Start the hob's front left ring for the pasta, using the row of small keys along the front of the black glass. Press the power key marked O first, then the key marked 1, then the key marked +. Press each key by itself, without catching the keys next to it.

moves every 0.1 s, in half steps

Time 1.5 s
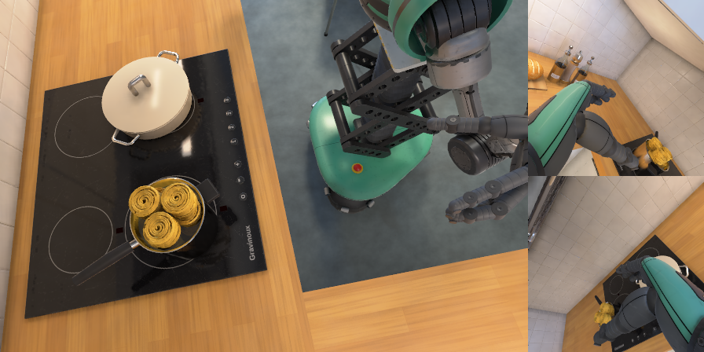C567 R468577389481517403407528523096t515488623i521606624m504606625r487607622l472604602e480609497 L547604295402521497499509600096t515512623i521394624m504394625r487393622l472396602e599681336

hold
Lt507496501i500497499m500499500
Lt537474501i501491496m500491499r500496499
Lt558443487i503475486m500478495r499487495l497496497
Lt552417467i505469479m500461482r497472485l494491493
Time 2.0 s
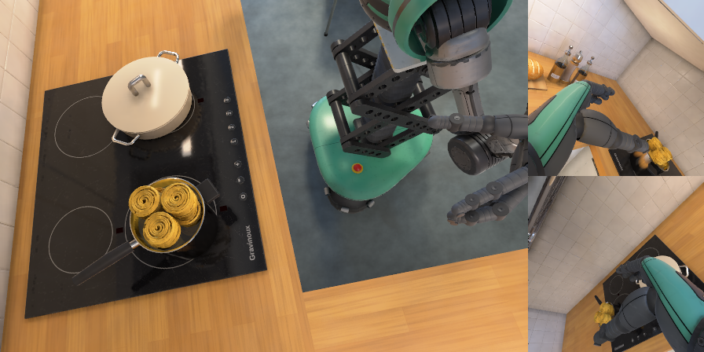C567 R468577389481517403407528523096t515488623i521606624m504606625r487607622l472604602e480609497 L547604295402521497499509600090t550491624i522386621m504384624r487389620l471395602e599681336

Lt513410453i505469475m500464479r495469480l490484486
Lt487436462m500480487l491484485
Li501497496m501492493r498491492l494492492
Lt488490495i498505505m500501500l497497497
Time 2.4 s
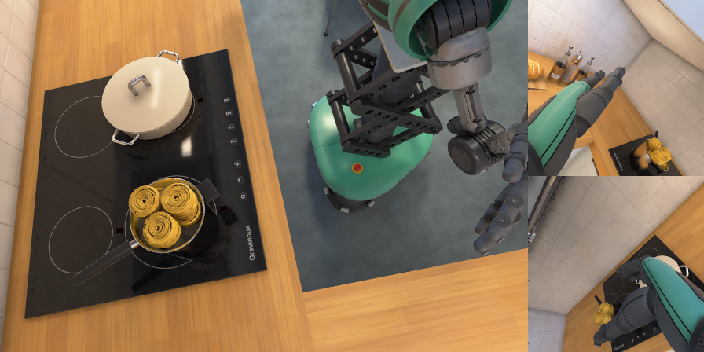C567 R468577389481517403407528523096t515488623i521606624m504606625r487607622l472604602e480609497 L547604295402521497499509600033t564402577i527357597m504351606r483358601l462382591e599681336

Lt495505506i492529523m500522513r501512509l499501500
Lt492521512i490560529m499575515r502551520l502523512
Lt482535511i493581521m501600480r506591497l510563506
Lt470544501i497564507m502578459r507587459l515576477
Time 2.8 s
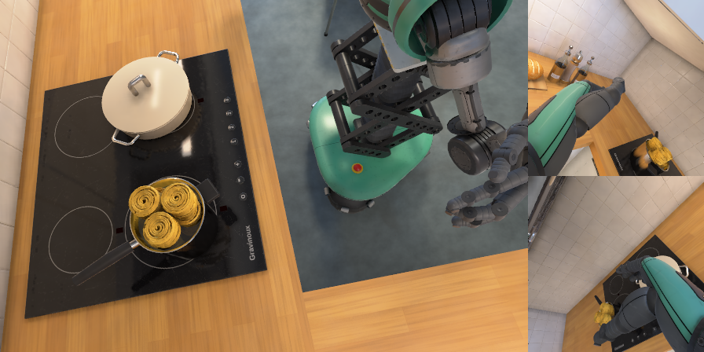C567 R468577389481517403407528523096t515488623i521606624m504606625r487607622l472604602e480609497 L547604295402521497499509600000t551417588i516413628m504421620r486409620l465408605e599681336

Lt471535495m502536459r505551450l512553456
Lt479524493m501507483r502514467
Lt490512496i500504499m501501495r500501490l504502486
Lt496505497i500504499m500501498r500500494l501500495
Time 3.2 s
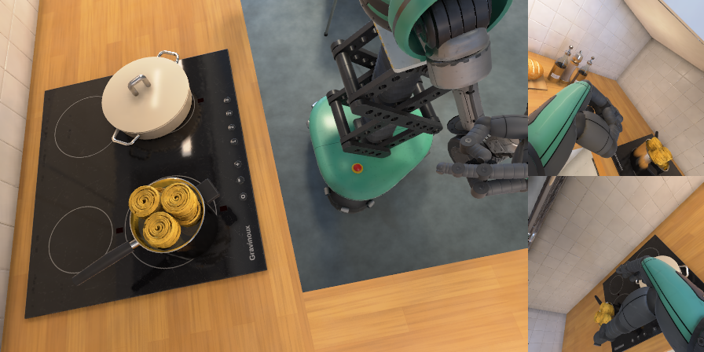C567 R468577389481517403407528523096t515488623i521606624m504606625r487607622l472604602e480609497 L547604295402521497499509600000t523453582i516447626m506456580r490460570l477461562e599681336

L488504491499500496500t498503499i501504499m500500495
L467510477496498488500t499501499i501504499
L441522462493498480500
L421532452489498476500
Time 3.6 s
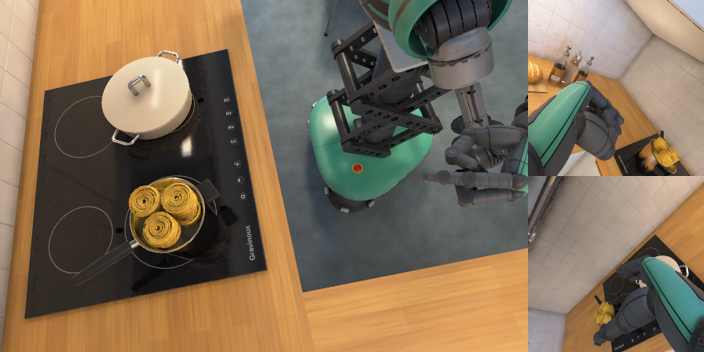C567 R468577389481517403407528523096t515488623i521606624m504606625r487607622l472604602e480609497 L542606291404527495499512599000t521456581i517451625m506456575r490460566l478461560e600679335

L407542450487498470500
L401548455486496468500
L400556468486496468500
L400562480485498471500e516470478
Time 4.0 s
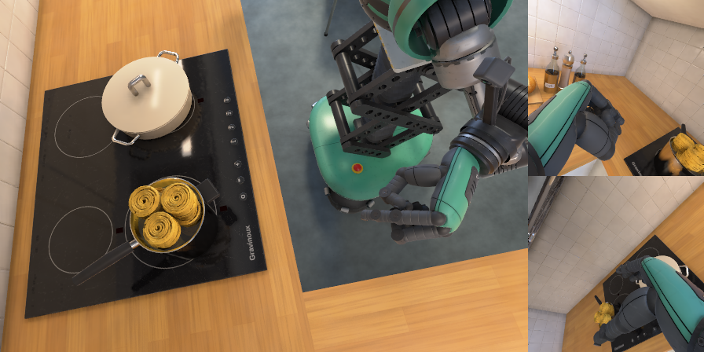C567 R468577389481517403407528523096t515488623i521606624m504606625r487607622l472604602e480609497 L523616282412547491501521598000t521456580i517452625m506456575r490460566l478461560e603674331

L402568494485500474500e513470480
L405572507486500475500e506472478
L410576520487500477500e502476479
L415578534487502480500e499478478
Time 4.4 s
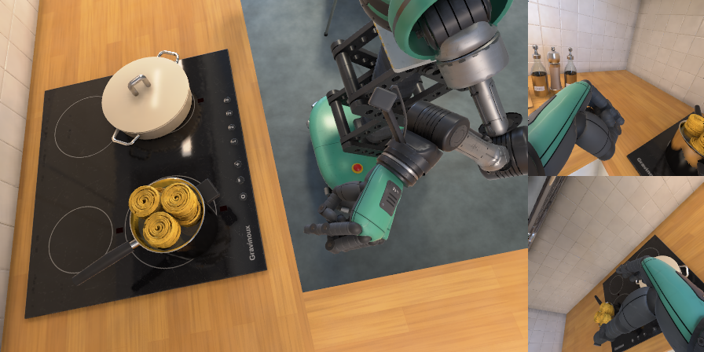C567 R468577389481517403407528523096t515488623i521606624m504606625r487607622l472604602e480609497 L504631282422561486506529596000t521456580i517452625m506456575r490460566l478461560e604668326

L421580545487502482500e496480481
L426580551488502487500e489482478
L431578558489502488500e483480475
L437580563489504488500e478482474
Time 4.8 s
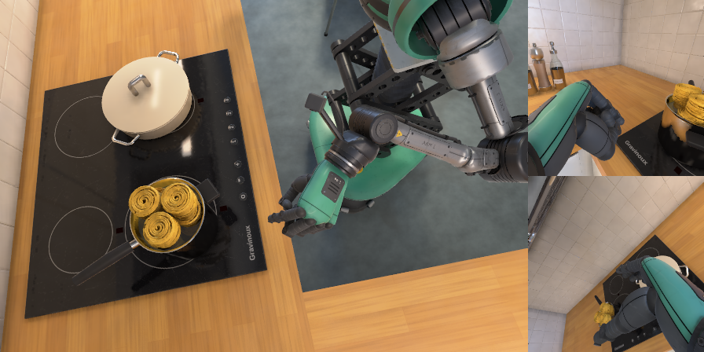C567 R468577389481517403407528523096t515488623i521606624m504606625r487607622l472604602e480609497 L489648292428567482510536593000t521456580i517452625m506456575r490460566l478461560e602664322

L441578567488504491500e470478470
L442580569488504494500e461476465
L450574566489502496500
L458562557492502496500
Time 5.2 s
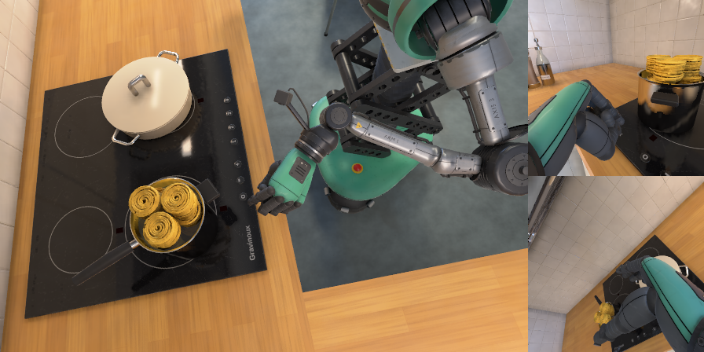C567 R468577389481517403407528523096t515488623i521606624m504606625r487607622l472604602e480609497 L478663305431569477514543589000t521456580i517452625m506456575r490460566l478461560e595660315

L468548544494502495500
L477534533495502496500
L487520520
L494508509500502500500e492496496
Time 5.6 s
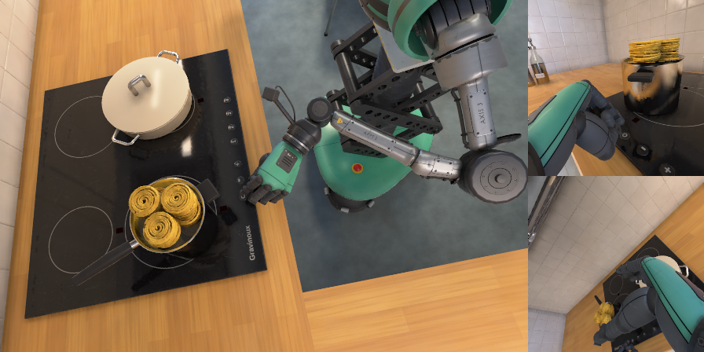C567 R467577389481517403407528523096t515488623i521606624m504606625r487607622l472604602e480609496 L472671312432569475515547587000t521456580i517452625m506456575r490460566l478461560e587659312

hold
L500500500
hold
L500502500
L497510500
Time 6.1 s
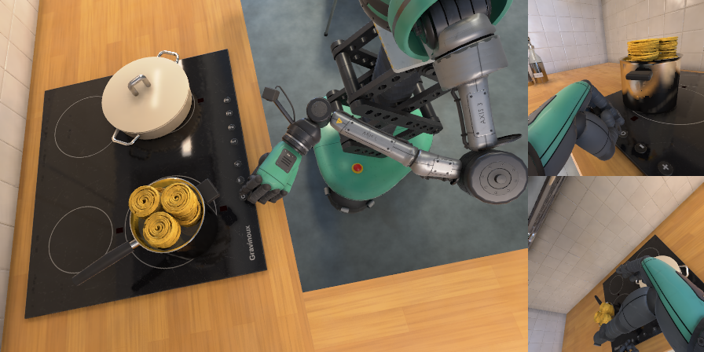C567 R468577389481517403407528523096t515488623i521606624m504606625r487607622l472604602e480609497 L472671312432569476516546587000t521456580i517452625m506456575r490460566l478461560e587658312

L497520500
L497524500
L497526500
L499524498
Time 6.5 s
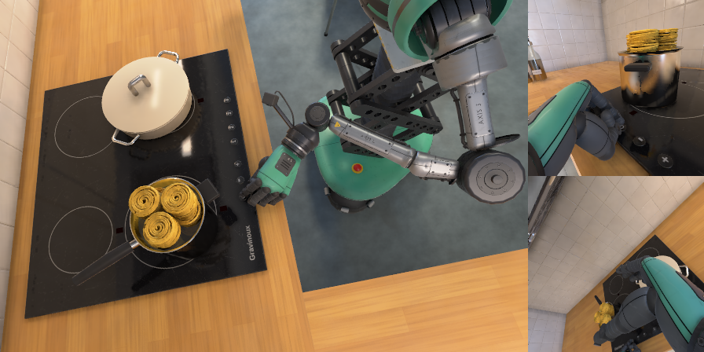C567 R467577389481517403407528523096t515488623i521606624m504606625r487607622l472604602e480609497 L472676312432569476516546587000t521456580i517452625m506456575r490460566l478461560e587660313

L500522500
hold
L500510500
R499500498
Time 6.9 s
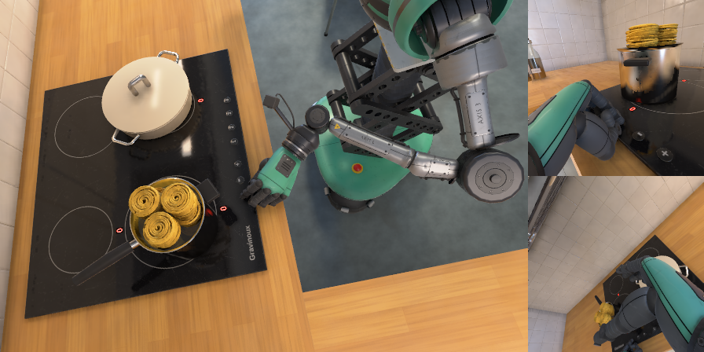C567 R468577390481517403407528523096t515488623i521606624m504606625r487607622l472604602e480609497 L472678312432569476516547587000t521456580i518451625m506456575r490460566l478461560e588661313

hold
Li499502499
L500496503e496492495
L498478507e491490492
L494466532i500503499e474502495
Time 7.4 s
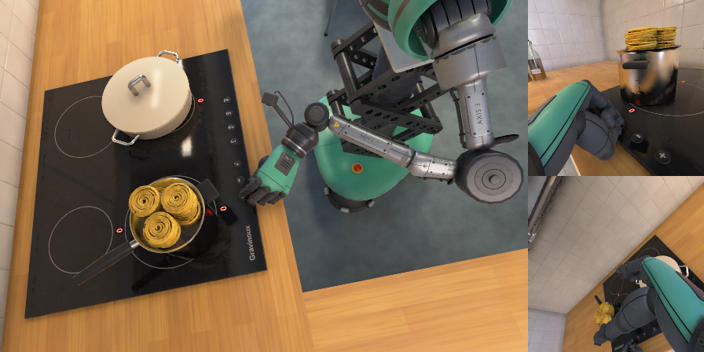C567 R467577389481517403407528523096t515488623i521606624m504606625r487607622l472604602e480609497 L471675313432569476516546587000t521456580i517452624m506456575r490460566l478461560e587660313

L488466567
L484476598
L478488607i500499500
L478502607e423572554
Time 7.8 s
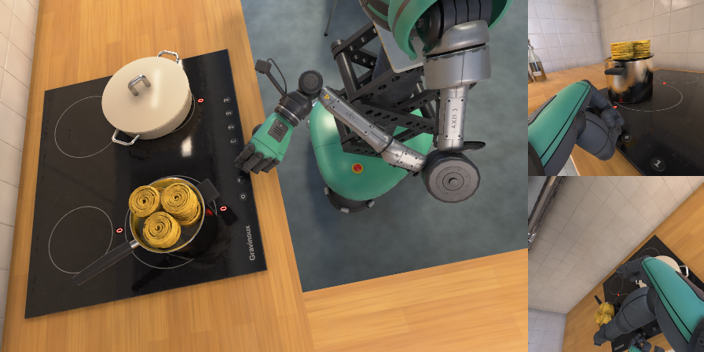C567 R468577389481517403407528523096t515488623i521606624m504606625r487607622l472604602e480609496 L468671332432569476516546587000t521456580i517453624m506456575r490460566l478461560e575670317

L480514606e426564558
L486522584e449546549
L490526550
L496524518
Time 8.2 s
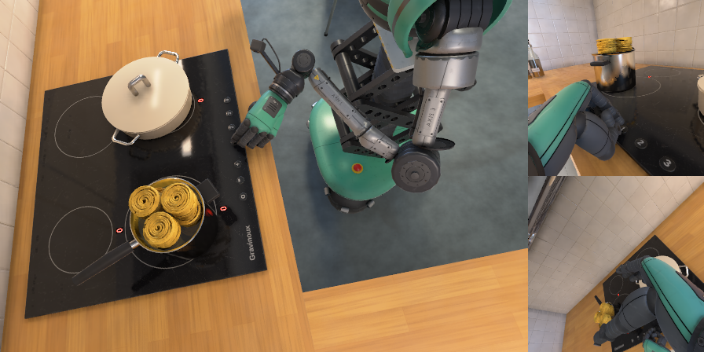C567 R467577390481517403407528523096t515488623i521606624m504606625r487607622l472604602e480609497 L465675346432569475516547587000t521456580i517452624m506456575r490460566l478461560e564680327

L501524504
L502518499
L502510499i499497501
L500498497
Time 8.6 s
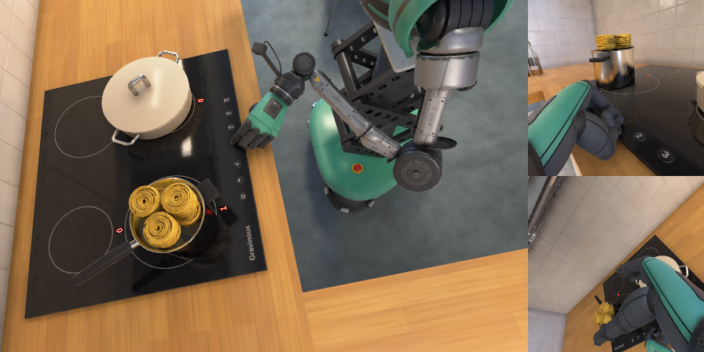C567 R468577390481517403407528523096t515488623i521606624m504606625r487607622l472604602e480609497 L465677347432569476516547587000t521456580i517451625m506456575r490460566l478461560e565680327

L501478494i499497501
L502466476
L508468454i500503499e519470468
L513486438e537458457
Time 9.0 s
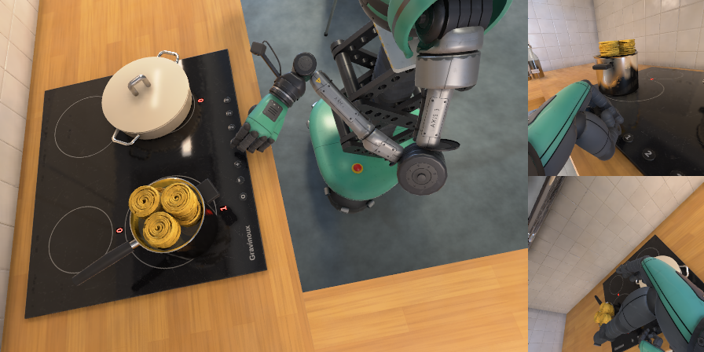C567 R467577389481517403407528523096t515488623i521606624m504606625r487607622l472604602e480609497 L466672340432569476516546587000t521456580i517450625m506456575r490460566l478461560e566678325

L515502434
L513516448i500501500
L507522470
L502526489
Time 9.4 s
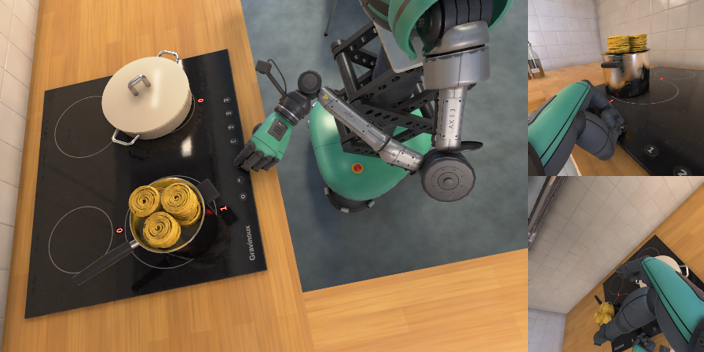C567 R468577389481517403407528523096t515488623i521606624m504606625r487607622l472604602e480609497 L468676331432569476516546587000t521456580i517452625m506456575r490460566l478461560e574671318

L499524498
L500518500
hold
L500508500
hold
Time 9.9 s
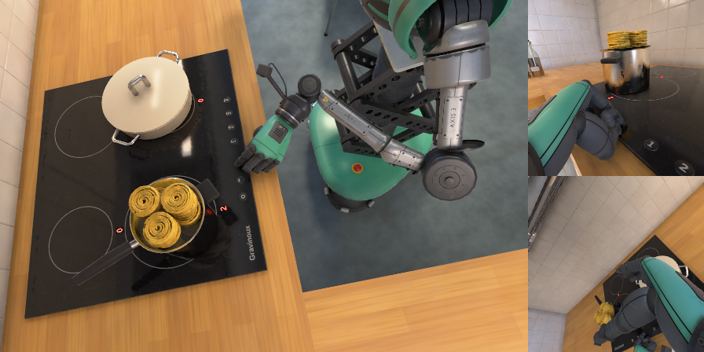C567 R468577390481517403407528523096t515488623i521606624m504606625r487607622l472604602e480609497 L468678332431569476516547587000t521456580i517451625m506456575r490460566l478461560e575672319

Li500502499
L500504500
L502486499
L504466492500502497500i500501500
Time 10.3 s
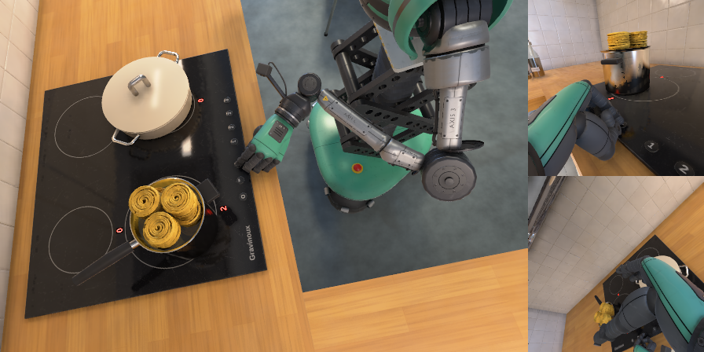C567 R468577389481517403407528523096t515488623i521606624m504606625r487607622l472604602e480609497 L468676331432569476516546587000t521456580i517452624m506456575r490460566l478461560e575672319

L514450472500510500500i500503499e528442461
L526448455500518500500i500501500e565402443
L531452449500522500500i500501500e588412464
L528460451502522499500e592470506
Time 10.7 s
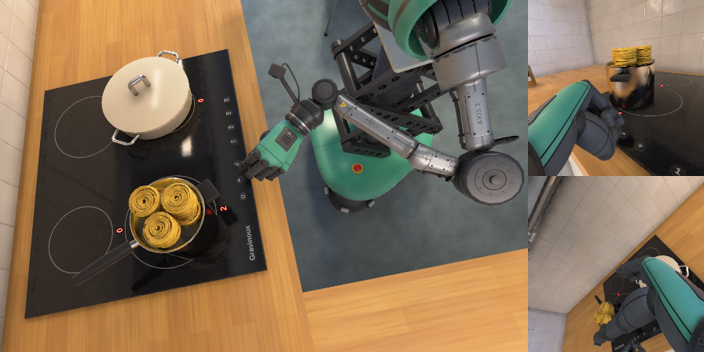C567 R468577389481517403407528523096t515488623i521606624m504606625r487607622l472604602e480609497 L473667323430570484527546585000t521456580i517452624m506456575r490460566l478461560e585658311

L526464445500518500500e590520540
L537460429500518500500i500499500e595530556
L547454417498522501500e599512558
L554454406498524501500e592488548
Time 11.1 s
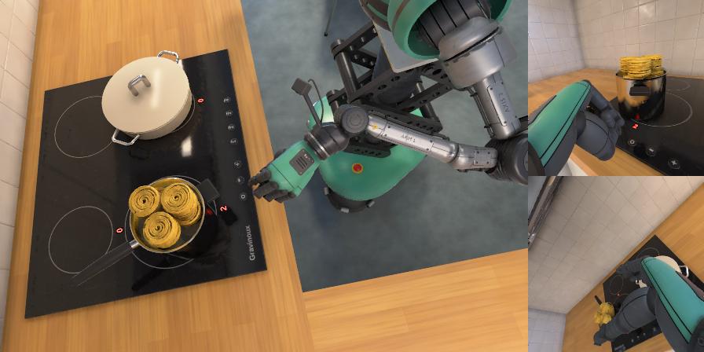C567 R467577389481517403407528523096t515488623i521606624m504606625r487607622l472604602e480609497 L480659310429570495540545580000t521456580i518454624m506456575r490460566l478461560e604661320

L553456405498524501500e575470533
L544462419500522503500i500498501e556458518
L533472440500518503500
L517484467
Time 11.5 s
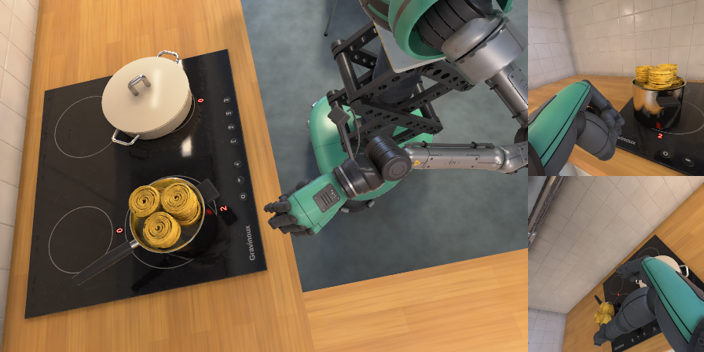C567 R468577389481517403407528523096t515488623i521606624m504606625r487607622l472604602e480609497 L488652295428570505550546573000t521456580i518453624m506456575r490460566l478461560e616653325

hold
hold
L500500500500500500500
hold
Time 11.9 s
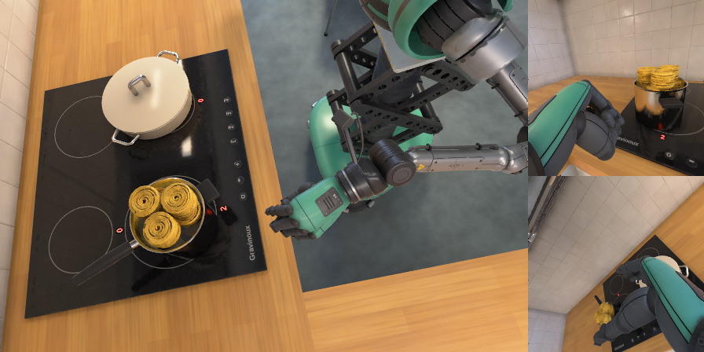C567 R468577389481517403407528523096t515488623i521606624m504606625r487607622l472604602e480609497 L489652294428569505550546573000t521456580i518452625m506456575r490460566l478461560e617652325

hold
Lt500500502i499498501
Lt500500513i498485504m500500509r500501504l500500501
Lt497515535i500470504m499492529r499500522l501503512
Lt495542542i501455502m498464546r498476549l499492536
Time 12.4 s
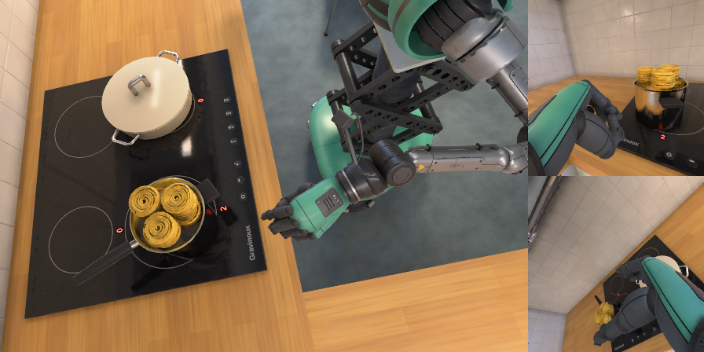C567 R468577389481517403407528523096t515488623i521606624m504606625r487607622l472604602e480609497 L489652294428569505550546573001t520460604i517435628m505454594r490462579l478464566e617652325

Lt495554529i503459498m498442540r497448552l495461547
Lt497544510m499447522r498435533l493439533
Lt499521500i503482496m500468505r499458509l496447510
Lt499508499m500488500r500483499l499471495
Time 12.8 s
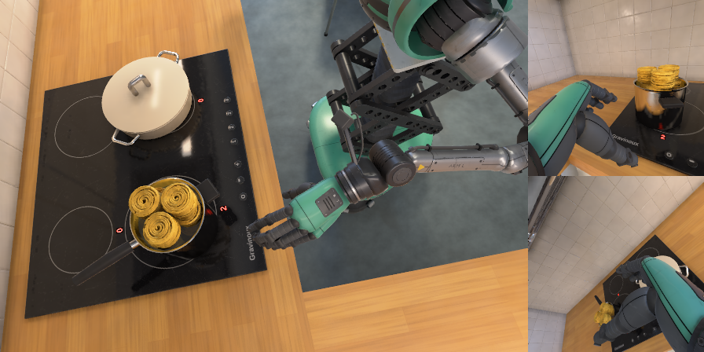C567 R468577389481517403407528523096t515488623i521606624m504606625r487607622l472604602e480609497 L489652294428569505550546573096t515510624i520401626m504397626r487400623l472405607e617652325

Lr500492498l500487494
Lr500493499
Ll499494497
Ll500497498
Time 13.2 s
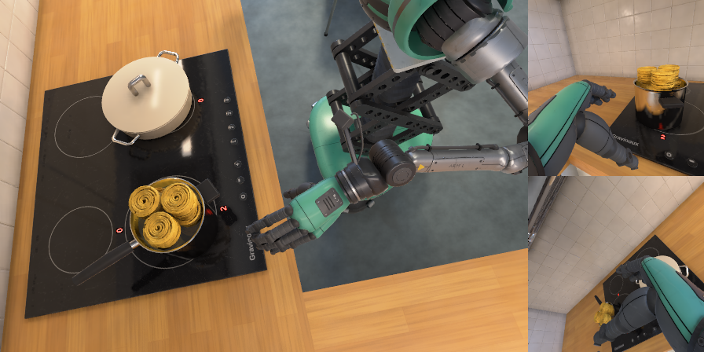C567 R468577389481517403407528523096t515488623i521606624m504606625r487607622l472604602e480609497 L489652294428569505550546573096t515512623i521395625m504394626r487393622l472397603e617652325

hold
hold
hold
hold
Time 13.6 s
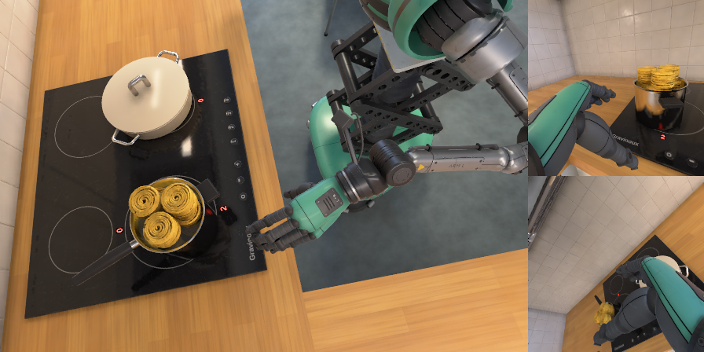C567 R468577389481517403407528523096t515488623i521606624m504606625r487607622l472604602e480609497 L489652294428569505550546573096t515512623i521395625m504394626r487393622l473398604e617652325

hold
hold
hold
hold
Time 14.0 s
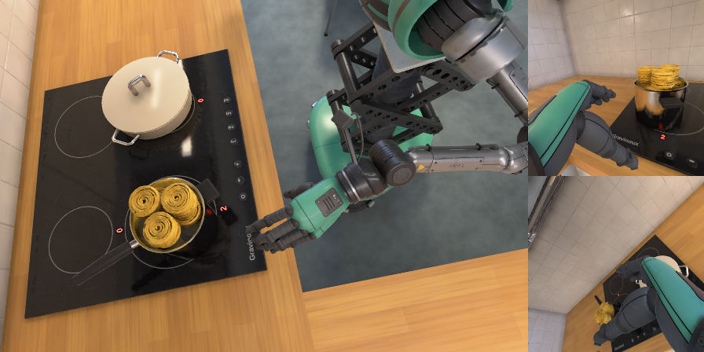C567 R468577389481517403407528523096t515488623i521606624m504606625r487607622l472604602e480609497 L489652294428569505550546573096t515512623i521395625m504394626r487393622l473398604e617652325

done
